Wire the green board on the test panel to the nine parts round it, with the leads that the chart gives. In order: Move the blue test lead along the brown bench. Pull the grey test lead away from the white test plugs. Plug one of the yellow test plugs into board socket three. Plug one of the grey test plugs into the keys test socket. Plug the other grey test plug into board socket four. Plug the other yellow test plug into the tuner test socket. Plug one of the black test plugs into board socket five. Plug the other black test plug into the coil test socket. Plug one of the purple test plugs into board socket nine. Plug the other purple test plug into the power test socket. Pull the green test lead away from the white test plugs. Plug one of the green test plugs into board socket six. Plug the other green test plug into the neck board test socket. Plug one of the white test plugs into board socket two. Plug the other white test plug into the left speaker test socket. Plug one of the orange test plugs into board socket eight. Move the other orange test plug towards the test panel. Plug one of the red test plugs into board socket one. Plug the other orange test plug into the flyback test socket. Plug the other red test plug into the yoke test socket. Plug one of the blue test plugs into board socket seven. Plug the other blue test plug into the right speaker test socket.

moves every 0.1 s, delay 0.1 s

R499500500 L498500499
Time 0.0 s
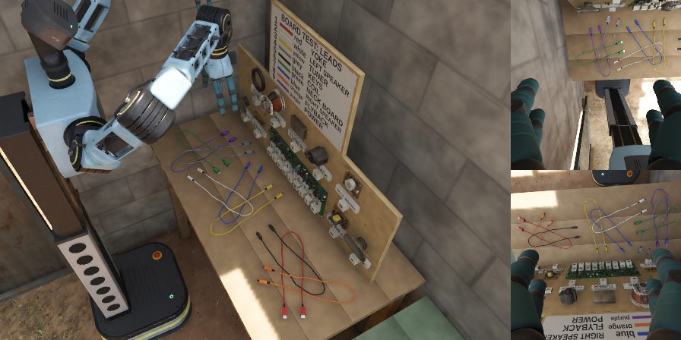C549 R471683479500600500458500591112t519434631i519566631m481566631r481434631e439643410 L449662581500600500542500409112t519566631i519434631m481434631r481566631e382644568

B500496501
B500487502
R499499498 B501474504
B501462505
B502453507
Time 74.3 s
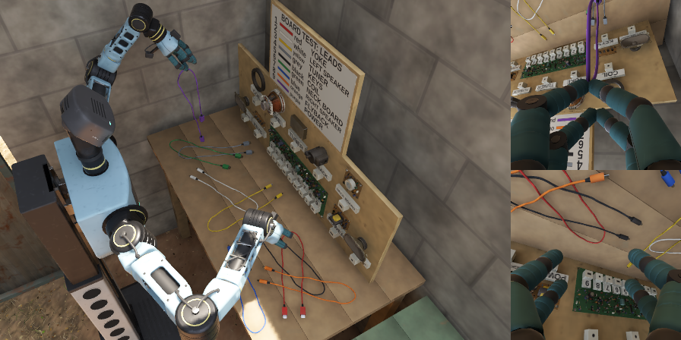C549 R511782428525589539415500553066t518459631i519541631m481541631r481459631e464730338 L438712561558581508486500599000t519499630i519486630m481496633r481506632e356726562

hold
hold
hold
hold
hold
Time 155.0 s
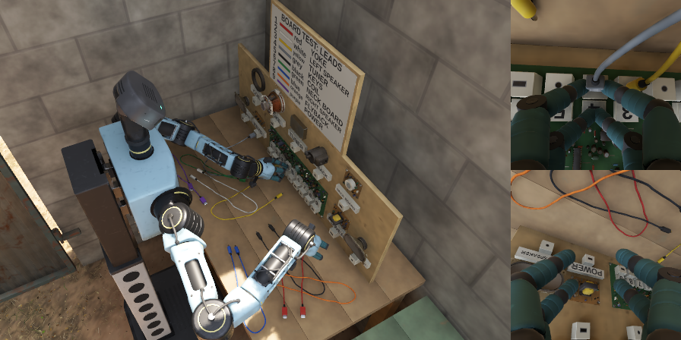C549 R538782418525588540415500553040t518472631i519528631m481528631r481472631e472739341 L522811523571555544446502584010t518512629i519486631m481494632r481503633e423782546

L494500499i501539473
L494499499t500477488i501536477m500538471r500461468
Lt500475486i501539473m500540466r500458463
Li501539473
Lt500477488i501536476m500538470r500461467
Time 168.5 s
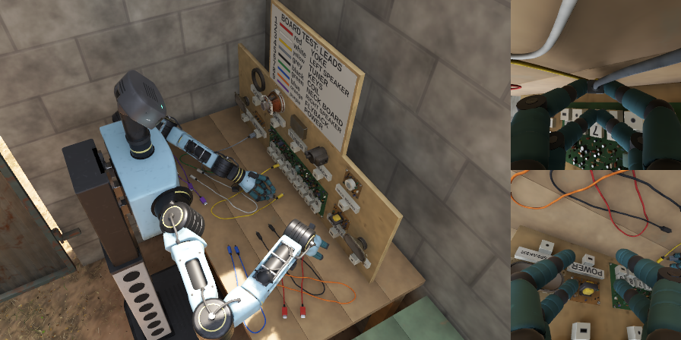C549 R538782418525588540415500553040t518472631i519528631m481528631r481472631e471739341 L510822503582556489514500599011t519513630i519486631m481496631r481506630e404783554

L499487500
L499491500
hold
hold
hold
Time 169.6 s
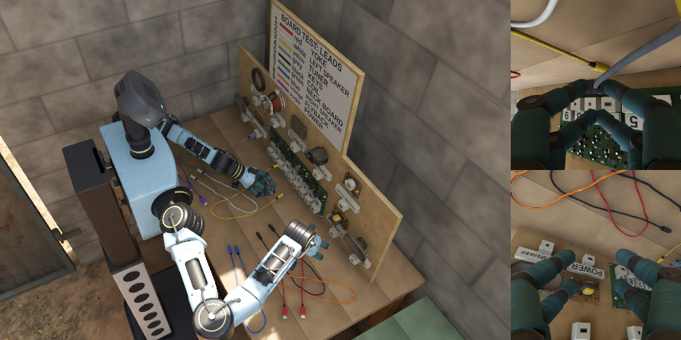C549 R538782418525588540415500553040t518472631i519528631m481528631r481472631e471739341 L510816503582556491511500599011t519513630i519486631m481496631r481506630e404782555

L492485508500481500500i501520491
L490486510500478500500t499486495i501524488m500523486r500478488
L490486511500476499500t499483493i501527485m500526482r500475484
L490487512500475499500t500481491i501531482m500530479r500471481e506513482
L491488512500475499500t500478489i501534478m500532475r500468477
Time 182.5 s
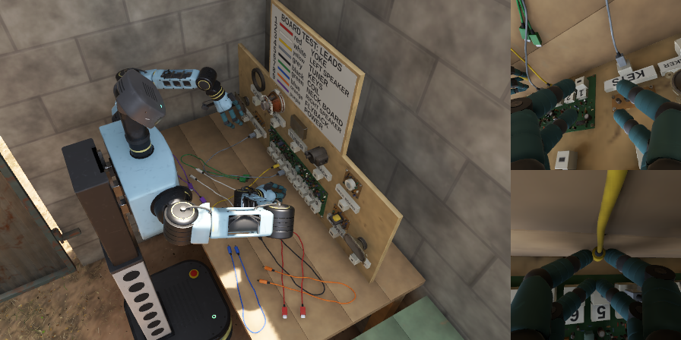C549 R521824504564553556435499576009t518491631i519516632m481506631r481493631e512749418 L477782565548588498504500600041t518528631i519472631m481472631r481528631e376745575

Ri500488496
Rt500505498
R501501498
R501498498
R501497498
R500494498
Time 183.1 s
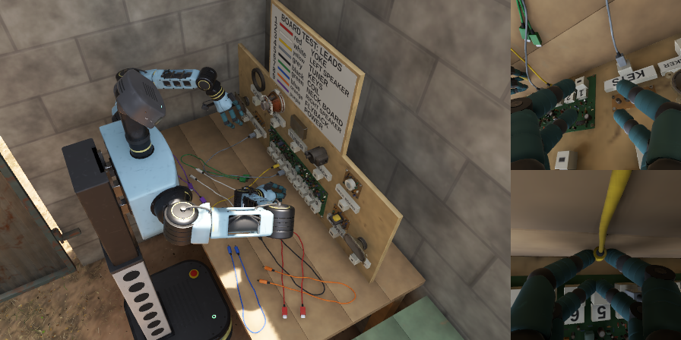C549 R521824503564553555435500576008t518492631i519516632m481506630r481494630e512749418 L478782565548588498504500600041t518528631i519472631m481472631r481528631e376745575

R499490499i500489496m500496498r500504498
R499487499t500504499i500492498m500498499r500502499
R499485499
R500484499
R500486499i500491497
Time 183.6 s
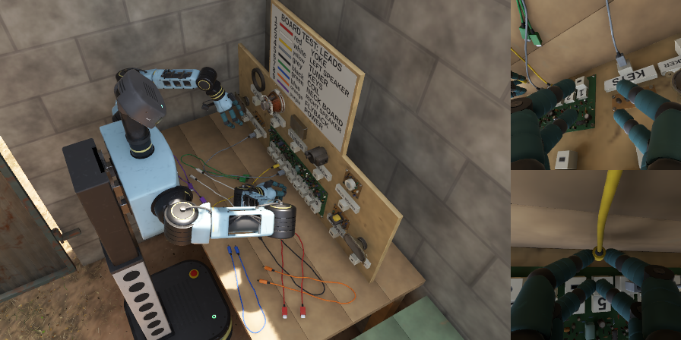C549 R521821503565553555435500576008t518491632i519516632m481506630r481493630e513747417 L477782565548588498504500600041t518528631i519472631m481472631r481528631e376744575

R500490499
R499494499
hold
R500498499
hold
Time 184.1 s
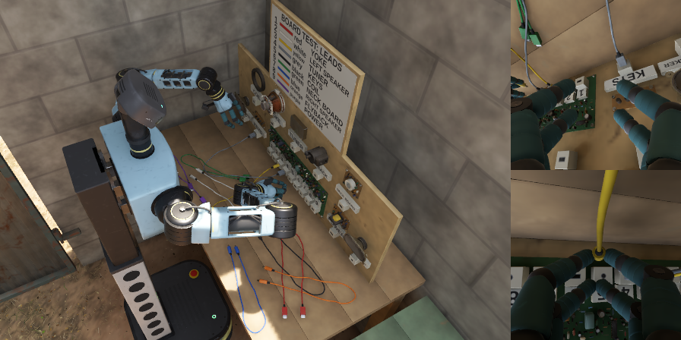C549 R521817503565553555435500576008t518491632i519515632m481506630r481493630e514745416 L478782565548588498504500600041t518528631i519472631m481472631r481528631e376744575

hold
R499495498t500506497i500489496m500494497r500506497
R498488498500501500500t501507497i500488495
R495476498500502500500m500493497r500507497e502486501
R492463499500503501500e503479500
R488449499500505501500e503473501
R485439499499506501500t500508496i500486494m500492496r500508496e502470502
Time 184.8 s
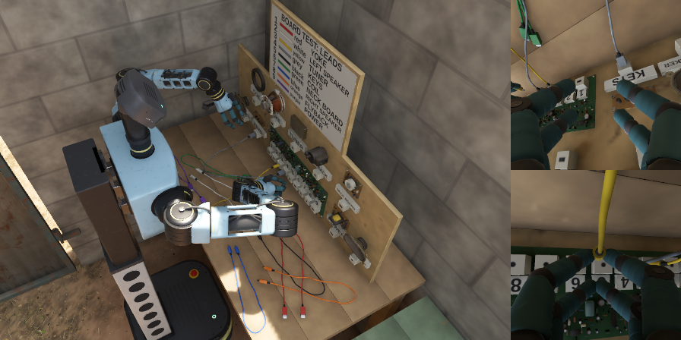C549 R520813503565553554436500577007t519492631i519515632m481506630r481494630e514742416 L478782565548588498504500600041t518528631i519472631m481472631r481528631e376744575

R483432498499507501500t499509496i500484494m500490495r500510495e502468502
R482429498499508501500t499510495i500482493m500488494r500512494e499467505
R482427498499508501500t500511495i500480492m500486493r500514493e498466506
R483428498499508501500t500513494i500479490m500485492r500515492e496467508
R486435500499508501500i500478490m500484492r500516492e495470509
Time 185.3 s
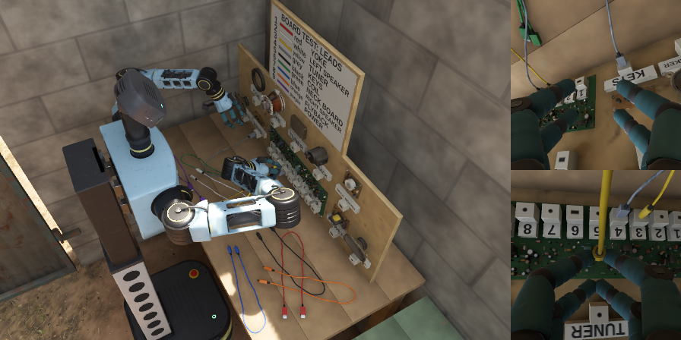C549 R515789503569555548443500582007t518492631i519515632m481505630r481494630e515729416 L478782565547588498504500600041t518528631i519472631m481472631r481528631e376744575

R492446502499507500500
R501465506500506500500
R510482510500505500500
R518499513t500511495i500481491m500487493r500513493
R521509513500503500500t500507497i500487495m500493496r500508496
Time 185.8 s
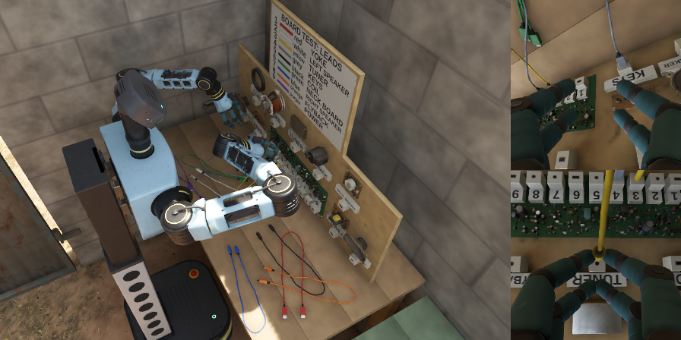C549 R512767505572556540451500587006t518492631i519514632m481505630r481494630e513721419 L477782565548588498504500600041t518528631i519472631m481472631r481528631e376745575

R519512511i500488495m500494497r500507497
R513510508t500508497i500486494m500491496r500509496
R508505504t500510496i500483493m500489495r500511495
Rt500508497i500485494m500491496r500509496
Rt500506497i500488495m500494497r500506497
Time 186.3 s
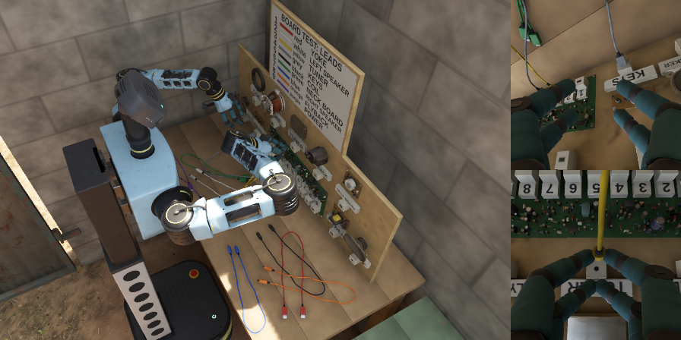C549 R519770509573556538453500589007t518492631i519515632m481506630r481494630e513723422 L478782565547588498504500600041t518528631i519472631m481472631r481528631e376745575

hold
Ri500488496
Ri500489496
hold
R503497500
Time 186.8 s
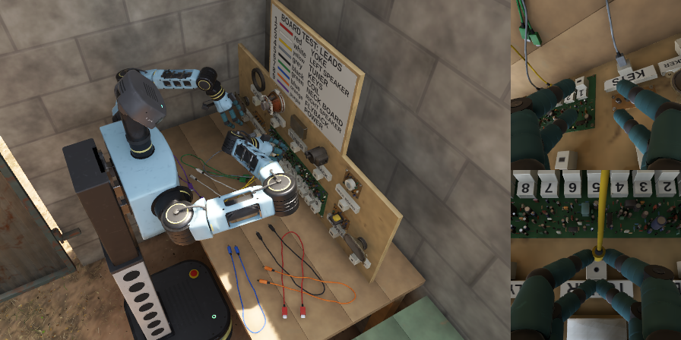C549 R519771509573556539453500588007t518491631i519515632m481506630r481494630e513723422 L478782565547588498504500600041t518528631i519472631m481472631r481528631e376745575

R506493501
R509491502500499501500
R510490502
R509491503
R508493502
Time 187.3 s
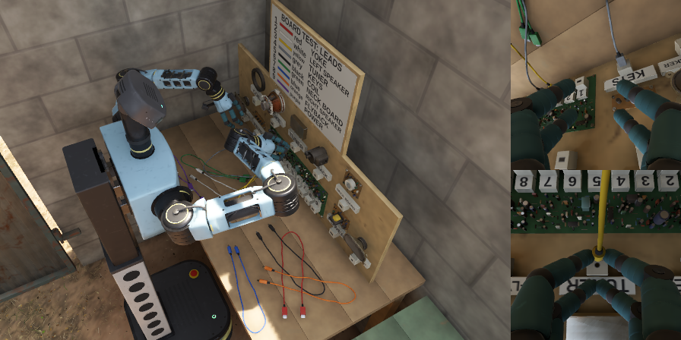C549 R522769510573557539453500588007t518491631i519515632m481506630r481494630e513723421 L478782565548588498504500600041t518528631i519472631m481472631r481528631e376745575

R505496501
R503498500
hold
hold
hold
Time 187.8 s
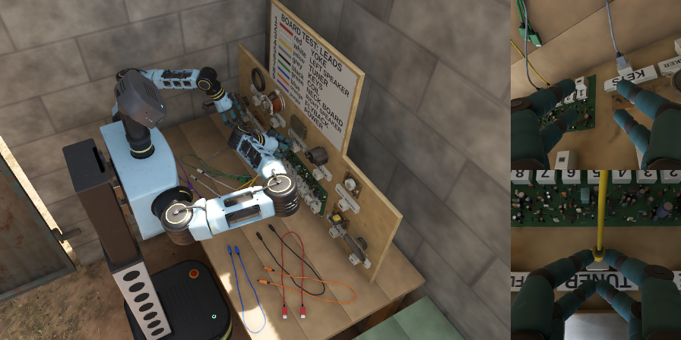C549 R524767511573557539453500588007t518491631i519515632m481506630r481494630e513722420 L478782565548588498504500600041t518528631i519472631m481472631r481528631e376745575

R501499499
R502499500
R503499501
R504499501
R503499501
R503499500
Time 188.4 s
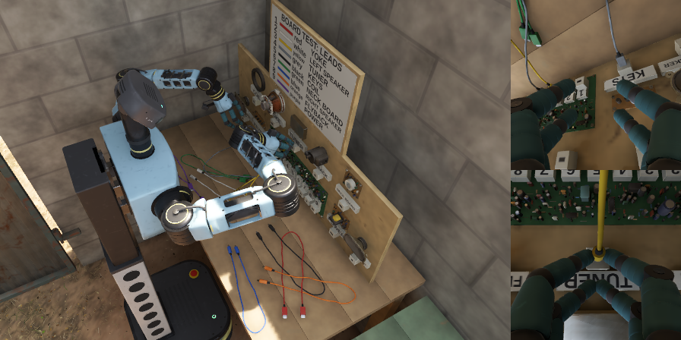C549 R525767512573557539453500588007t518491631i519515632m481506630r481494630e513722420 L478782565548588498504500600041t518528631i519472631m481472631r481528631e376745575

R502499500
hold
R502500500
R502500500
R502500500
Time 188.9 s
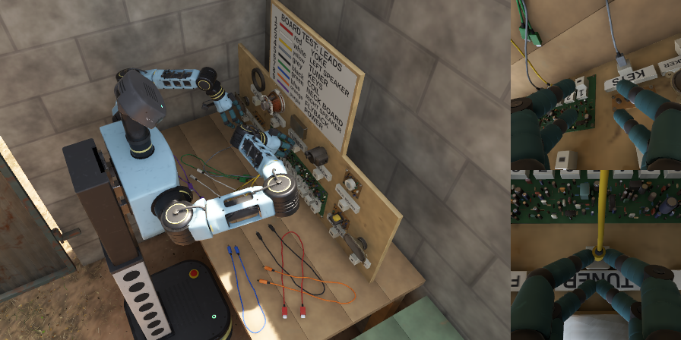C549 R526767512573557539453500588007t518491631i519515632m481506630r481494630e513722420 L477782565548588498504500600041t518528631i519472631m481472631r481528631e376745575

R502500500t500507498i501487495m500493497r500507497
R502500500t500508497i501485494m500491496r500509496
Rt500510496i501483493m500489495r500511495
Rt500511495i501482492m500487493r500513493
Rt500512494i501480491m500485492r500514492
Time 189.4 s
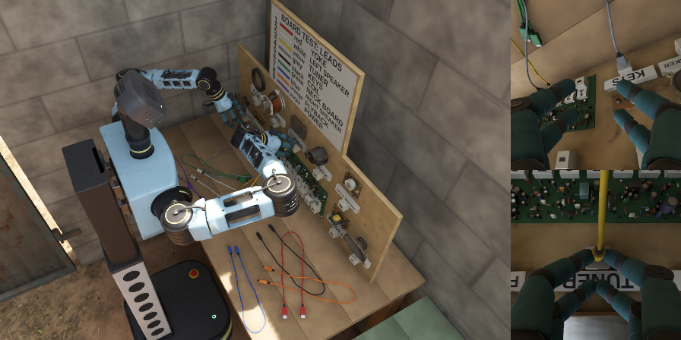C549 R526767512572557539453500588007t519492631i519514632m481506630r481494630e513722420 L477782565548588498504500600041t518528631i519472631m481472631r481528631e376745575

Rt500513494i501478490m500484491r500516491
Ri501478490
Ri501478490
R502499500i501478490e499496502
hold
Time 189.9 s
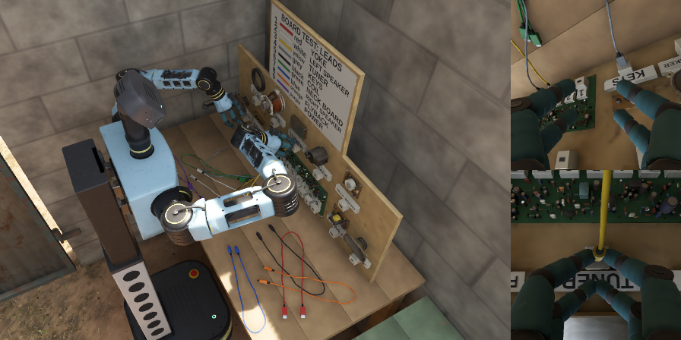C549 R526767512572557539453500588006t519492631i519514631m481505630r481495630e513723420 L477782565548588498504500600041t518528631i519472631m481472631r481528631e376745575

R503499500
R503500500
R503500500
R503500500
R504500500
R504500501i501478490
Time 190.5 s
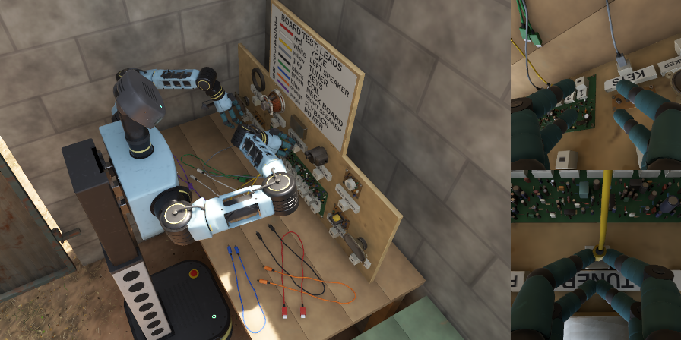C549 R527767513572557539452500588006t519492631i519514631m481505630r481495630e513721421 L477782565548588498504500600041t518528631i519472631m481472631r481528631e376745575

Ri501478490
Ri501478490
Ri501478490
Ri502478490
Ri502478490
Ri502478490
Ri502478490
R504500499i502478490
R504499499i502478490
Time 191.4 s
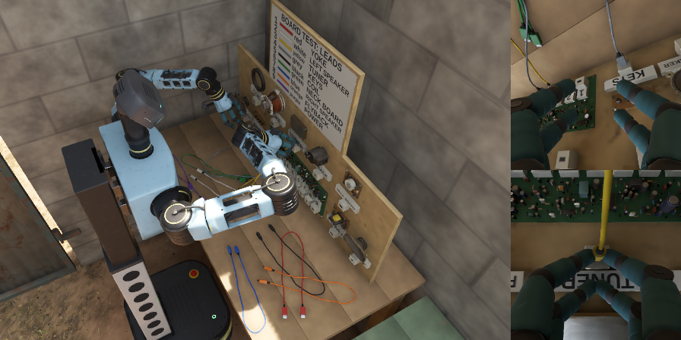C549 R527767513572557539452500588006t519492631i519514631m481505630r481495630e513722421 L477782565548588498504500600041t518528631i519472631m481472631r481528631e376745575

Ri502478490
Rt499512495i502478490
Ri502478490
Ri502478490
Ri502478490
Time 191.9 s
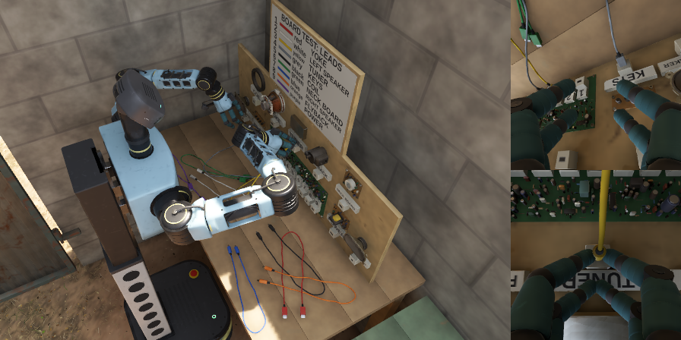C549 R527767513572557539452500588006t519492631i519514631m481505630r481495630e513721420 L477782565548588498504500600041t518528631i519472631m481472631r481528631e376745575

Ri502478490
Rt500509496i502483493m500488494r500512494
R501500498t500503499i501494498m500496498r500504498
R499500497t500499500i500501500m500501500r500499500
Rt500497500i500503500m500503500r500497500
Rt500495500i500505500m500505500r500495500
R496501498501500499500t500491500i500507499m500508500r500492500
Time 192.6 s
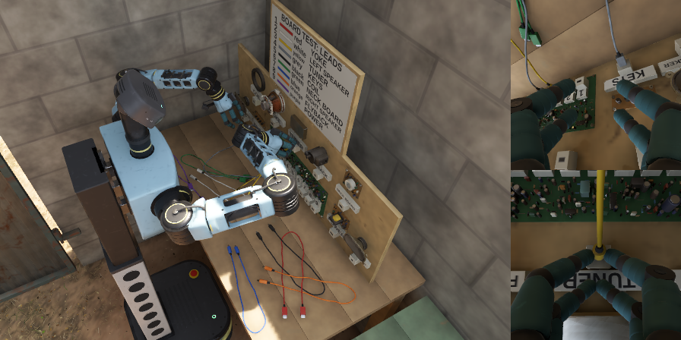C549 R527767512572557539453500588010t519491631i519516632m481507630r481493630e513721420 L478782565547588498504501600041t518528631i519472631m481472631r481528631e376745575

R494502498501500498500t500493500i500504499m500508501r500492501
R493503498501500498500i500498500m500506501r500494501
R493504498501500498500m500504501r500496501
Ri500497500
hold
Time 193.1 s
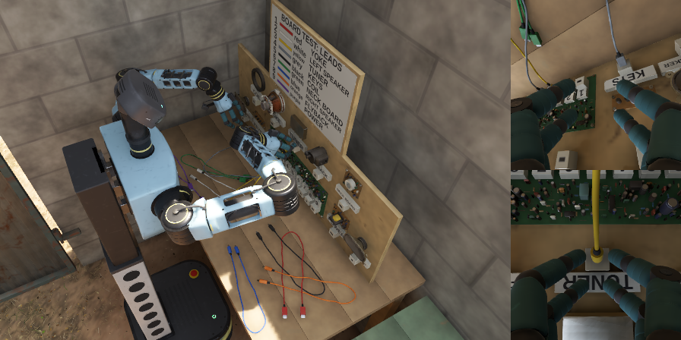C549 R525768512574555540453500588021t519483631i519519631m481516631r481484631e513722421 L477782565548588498504500600041t518528631i519472631m481472631r481528631e376744575

hold
hold
hold
R500500499t500504500i500495500m500495500r500505500
R501500499
Rt500504500i500495500m500495500r500505500
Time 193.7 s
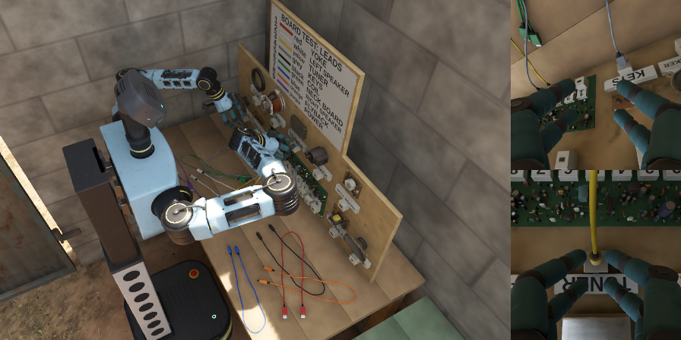C549 R525768512574554540453500588016t519484631i519516631m481515631r481485631e513722421 L478782565548588498504500600041t518528631i519472631m481472631r481528631e376744575

R501499499500499500500t500504500i500495500m500495500r500505500
Rt500504500i500495500m500495500r500505500
Rt500499500i500500499m500495500r500505500
Ri500500499m500495500r500505500
Rt500501500i500498499m500497500r500503500
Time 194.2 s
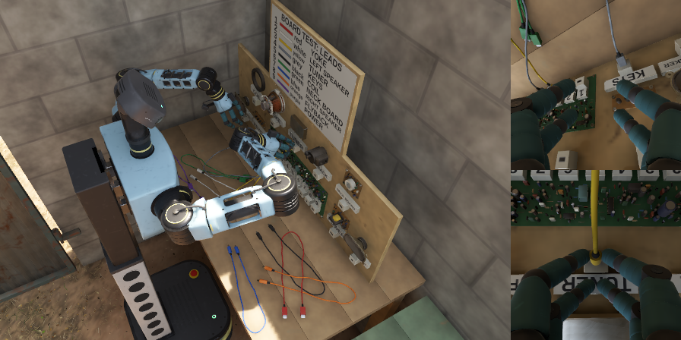C549 R525768512573555540452500588011t519486631i519513632m481508631r481492631e513722421 L477782565548588498504500600041t518528631i519472631m481472631r481528631e376745575

Rt500512495i500481492m500485492r500515492
Rt500523489i500467482m500472481r500528481
Rt500528483i500460471m500464470r500536470
R499498498500501500500
R500498498
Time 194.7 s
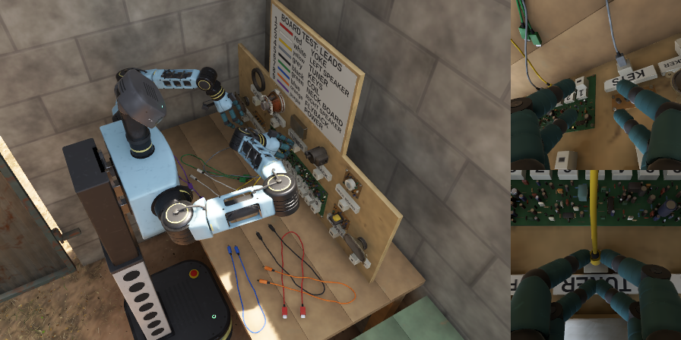C549 R525768513573555540452500588006t519489630i519511631m481505630r481495630e513722421 L478782565548588498504501600041t518528631i519472631m481472631r481528631e376744575

R501497498i500461471r500534472
R503497500
R506498501
R508499502
R510500503
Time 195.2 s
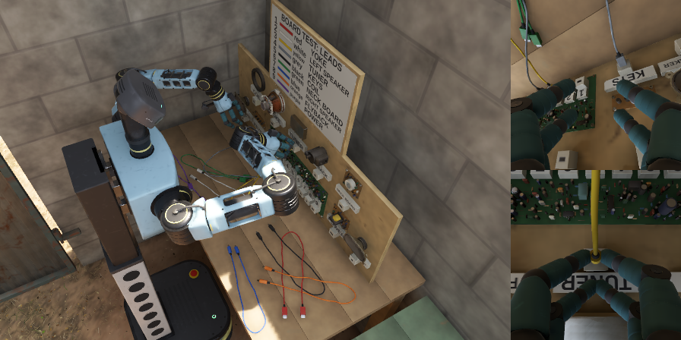C549 R526768513573555540452500588006t519489630i519511631m481505630r481495630e513722421 L477782565548588498504500600041t518528631i519472631m481472631r481528631e376745575

R512500503501501499500
R512500503
R511500503
R507500502
R504500501
